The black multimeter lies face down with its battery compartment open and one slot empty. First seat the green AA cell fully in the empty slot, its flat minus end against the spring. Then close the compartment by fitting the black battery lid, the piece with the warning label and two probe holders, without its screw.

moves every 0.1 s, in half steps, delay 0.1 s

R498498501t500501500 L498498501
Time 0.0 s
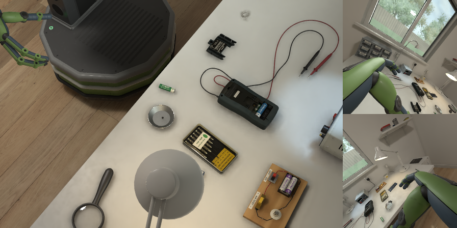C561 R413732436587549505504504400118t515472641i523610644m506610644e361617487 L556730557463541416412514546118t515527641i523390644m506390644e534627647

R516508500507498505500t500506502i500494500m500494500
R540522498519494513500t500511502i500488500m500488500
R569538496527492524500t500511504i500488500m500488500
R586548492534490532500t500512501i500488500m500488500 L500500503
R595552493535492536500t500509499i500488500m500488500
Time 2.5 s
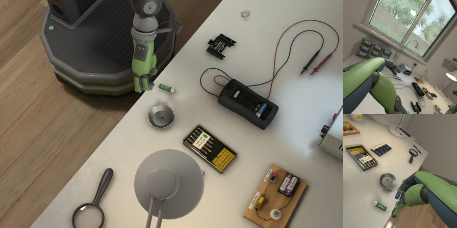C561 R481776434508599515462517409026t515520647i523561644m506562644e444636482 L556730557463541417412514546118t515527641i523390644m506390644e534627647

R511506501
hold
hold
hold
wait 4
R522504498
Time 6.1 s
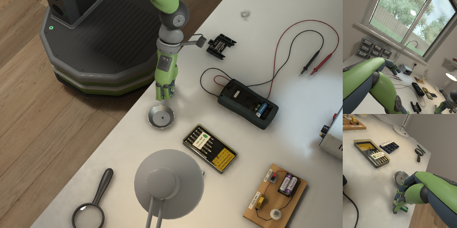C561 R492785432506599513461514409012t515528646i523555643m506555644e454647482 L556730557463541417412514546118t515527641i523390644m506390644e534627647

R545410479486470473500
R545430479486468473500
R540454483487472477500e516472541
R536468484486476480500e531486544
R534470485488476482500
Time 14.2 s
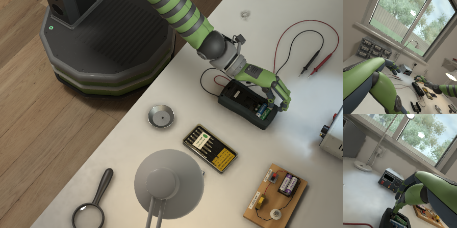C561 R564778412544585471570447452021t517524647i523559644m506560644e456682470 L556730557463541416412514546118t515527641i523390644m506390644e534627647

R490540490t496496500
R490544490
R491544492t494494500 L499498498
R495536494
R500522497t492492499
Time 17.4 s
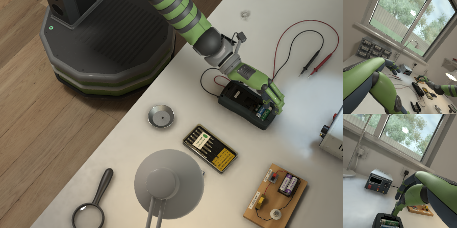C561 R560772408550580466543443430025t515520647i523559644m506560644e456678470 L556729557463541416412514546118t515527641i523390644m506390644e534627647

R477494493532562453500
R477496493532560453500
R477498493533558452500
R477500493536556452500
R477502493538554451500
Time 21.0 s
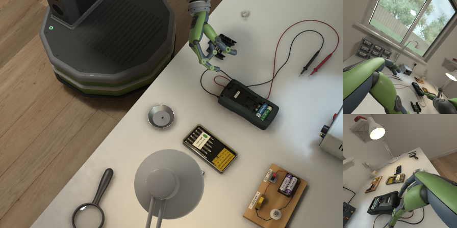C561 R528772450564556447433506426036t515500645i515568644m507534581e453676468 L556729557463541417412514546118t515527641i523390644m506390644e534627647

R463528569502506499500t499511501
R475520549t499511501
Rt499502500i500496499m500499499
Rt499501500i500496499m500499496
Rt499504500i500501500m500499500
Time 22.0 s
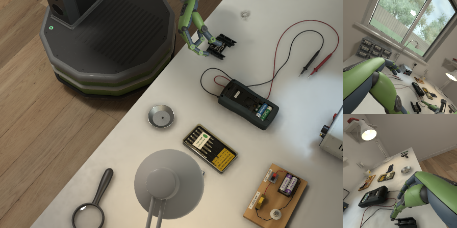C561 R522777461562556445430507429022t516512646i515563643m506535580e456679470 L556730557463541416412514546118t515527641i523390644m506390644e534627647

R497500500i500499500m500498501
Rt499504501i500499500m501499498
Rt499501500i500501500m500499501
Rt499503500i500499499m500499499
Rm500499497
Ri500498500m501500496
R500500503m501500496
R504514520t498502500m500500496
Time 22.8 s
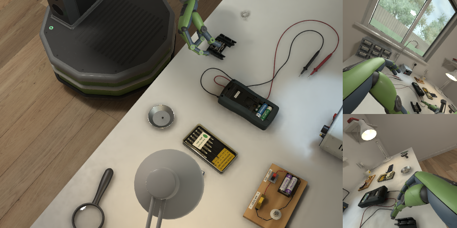C561 R522777461562556445430507429017t517516647i515561643m507535578e456679470 L556730557463541416412514546118t515527641i523390644m506390644e534627647

R510532538500502500500t498501500i500504501m500498503
R510548541i500504501
R507554528t499500500
R503550513e511546507
R498540504 Le502502499
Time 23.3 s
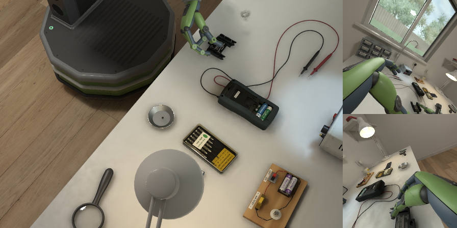C561 R523786467561556444430507429019t516516647i515565644m506534579e461688474 L556730557463541416412514546118t515527641i523390644m506390644e534627647

R498524501
hold
hold
hold
hold
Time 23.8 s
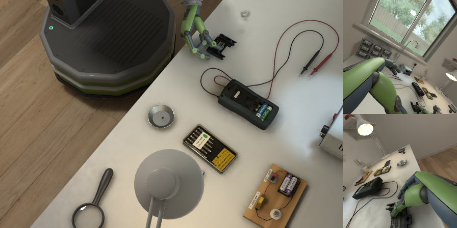C561 R523790467562556445430507429019t516516647i515565644m506534580e461690474 L556730557463541416412514546118t515527641i523390644m506390644e534627647

Rt499502500i500497500 L497498500
Rt499504500i500495500
Ri500495500
Rt498504500i500495500
Rt498504500i500495500
Rt498504500i500494500
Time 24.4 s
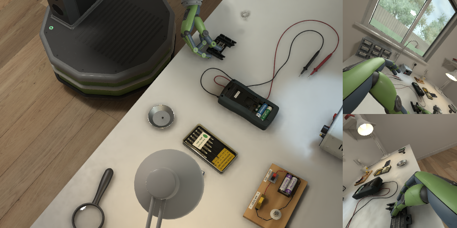C561 R523790467562556445430507429013t516518647i515558644m506534580e461690474 L556730557463541416412514546118t515527641i523390644m506390644e534627647

Ri500494500
Rt499504500i500494500
Ri500494500
Rt499504499i500494499
Rt498500500i500498499
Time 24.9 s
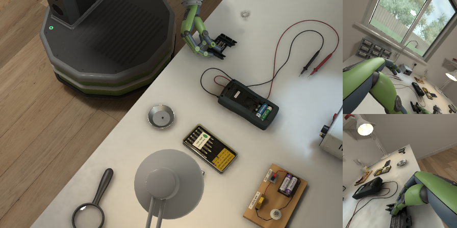C561 R523790467562556445430507429008t517520647i515550645m506535580e461690474 L556730557463541416412514546118t515527641i523390644m506390644e534627647

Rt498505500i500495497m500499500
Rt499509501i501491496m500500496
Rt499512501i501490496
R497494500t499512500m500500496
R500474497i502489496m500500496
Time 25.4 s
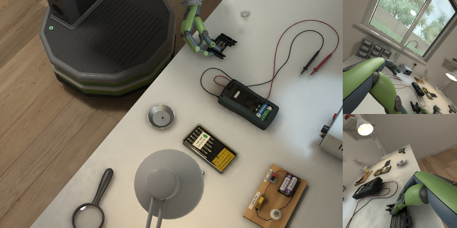C561 R523789467562556445430507429006t516522647i515549644m506535578e461690474 L556730557463541416412514546118t515527641i523390644m506390644e534627647

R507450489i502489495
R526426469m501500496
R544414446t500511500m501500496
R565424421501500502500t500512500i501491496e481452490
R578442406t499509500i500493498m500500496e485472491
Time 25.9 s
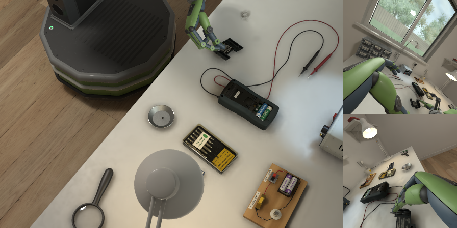C561 R530776460562556445430507429000t517528647i516542641m507536575e459680472 L556730557463541416412514546118t515527641i523390644m506390644e534627647

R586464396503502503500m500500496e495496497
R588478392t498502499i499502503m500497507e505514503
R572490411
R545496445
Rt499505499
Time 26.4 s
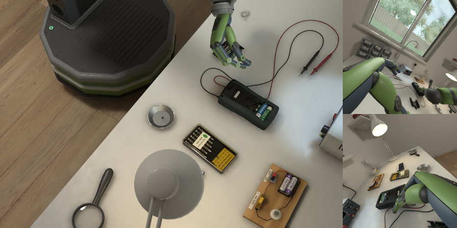C561 R546772440560558445429507430000t516529646i515544644m506534579e459681473 L556730557463541416412514546118t515527641i523390644m506390644e534627647

hold
Rt498505500
R497498503t498502500i500504500
R481490515500502500500t498496500i500510499
R461478534500506500500t499490500i500514500
R436480560499512498500t499486500i500516500
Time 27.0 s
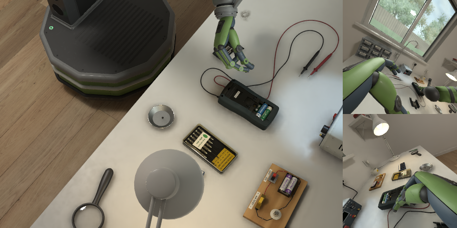C561 R545771441560558445429507430000t516529646i515551644m506534580e459680472 L556730557463541417412514546118t515527641i523390644m506390644e534627647

R420492576499518498500t499489499
R418514580499518498500m500500501
R426532571499518498500m500501501e507526502
R440542556499514498500
R454542542499510498500
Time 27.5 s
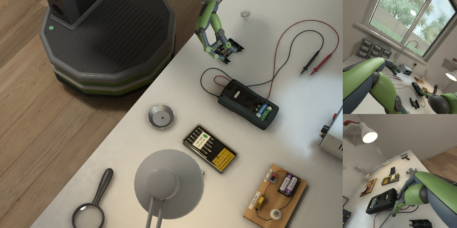C561 R530772455554557438422507438013t516521647i515565644m506533581e459681473 L556730557463541416412514546118t515527641i523390644m506390644e534627647

R472528526499506498500m500501501
hold
Rt499495498
R497500500
Rm500501501
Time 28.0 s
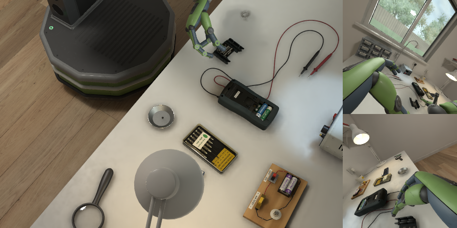C561 R525777459552556435419507441012t517522647i515565644m506533582e460684473 L556730557463541416412514546118t515527641i523390644m506390644e534627647

hold
R501504507t499494498
R508522522
R513540535500498500500
R512554531
R508554519
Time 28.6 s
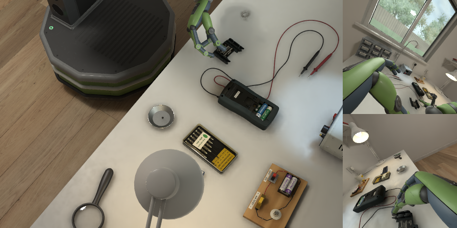C561 R527783463552556436420507441012t517523647i515565644m506534582e463688476 L556730557463541416412514546118t515527641i523390644m506390644e534627647

R501546507m499500501
R498534501
R498518501
hold
Rt499492498
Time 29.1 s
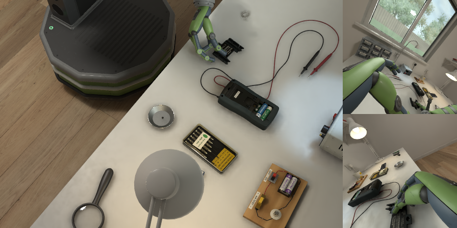C561 R528790464553556436420507441012t517523647i515565644m505533582e465694478 L556730557463541416412514546118t515527641i523390644m506390644e534627647

Rt498491498
Rt497490498
Rt498499498i500498500m501500500
Rt499504499i500495500
Rt499505499i500495500
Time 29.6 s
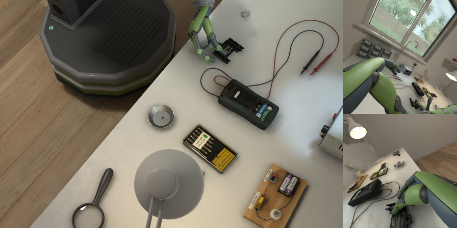C561 R528790464553556436420507441009t517525647i515563644m506533582e465694478 L556730557463541416412514546118t515527641i523390644m506390644e534627647

Rt499505498i500495500
Rt499505498i500495500
Rt498505499i499498500
Rt498501500i500494498m500500499
Rt498505500i501489496m500500496
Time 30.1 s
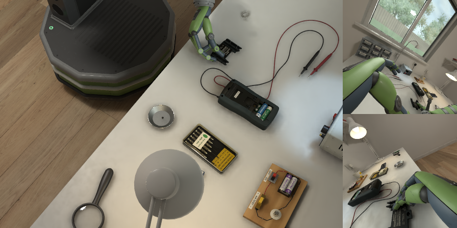C561 R528790464553556436420507441000t517532646i515561645m506534582e465694478 L556730557463541416412514546118t515527641i523390644m506390644e534627647

R499498498t499510499i502485494
R500480497t499512499i501487495m501500496
R502458493501498502500t499513499m501500496
R515432477501496502500t499509500i501491497m500500496
R530418458501494502500t499505500i501494498m500500496e480444482
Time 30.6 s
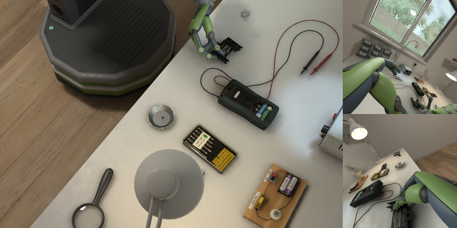C561 R529785463553556437420507440000t516531646i515558644m507534579e464689477 L556730557463541416412514546118t515527641i523390644m506390644e534627647

R551420433501492502500m500500496
R564434414501490502500
R575456402503490500500m500500496
R579474397503490500500t499506500i500493498
R582486395500490500500t500507500i501492498m501500496
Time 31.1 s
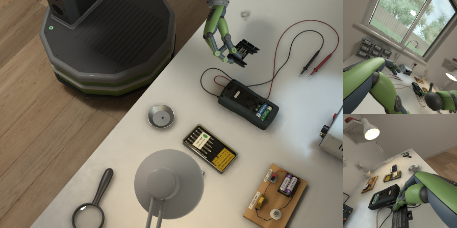C561 R542773446556558441424507435000t516531646i515559644m506534577e461682474 L556730557463541416412514546118t515527641i523390644m506390644e534627647

R580496396500490500500t500509500i501490497m501500496
R575504402500490500500t499510499i501489496
R567508412500492500500t499511499i501488495m500500496e514556511
R556508426500492500500t499512499i501487495e514554511
R543508442m500500496e514550514
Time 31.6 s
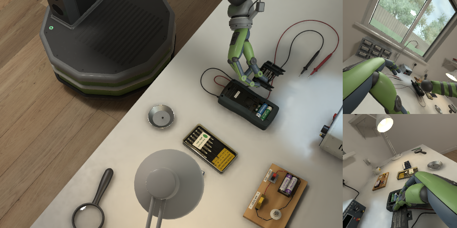C561 R558773427559559445428507431000t516532646i515558644m507534576e464690476 L556730557463541416412514546118t515527641i523390644m506390644e534627647

R527506463t500512499e511530514
Rm500500496
R502502496t500511499i502489496
Rt499506500i501492498m500500496
Rt499505500i501494498m501500496
